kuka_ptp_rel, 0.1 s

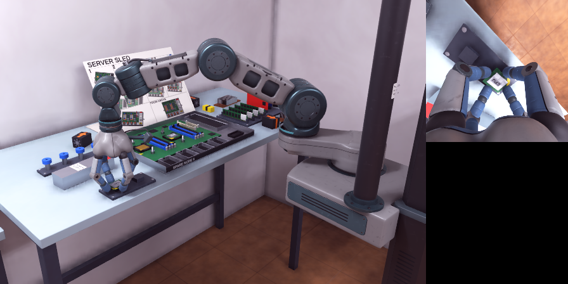R joints -31 -25 54 58 -1 68 -38, 485 515 30, 0 1 -100, -9 100 1, 40, tips 0 -29 157, 29 0 157, 0 30 158, -28 0 157. Torso joints 581. Base. Camera -467 972 584, 70 -60 -39, -65 -76 0

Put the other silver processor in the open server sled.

PTP_REL {A1 0.44, A2 0.02, A3 -1.28, A4 0.28, A5 -0.06, A6 0.97, A7 -0.40}
GRIP(25.3)
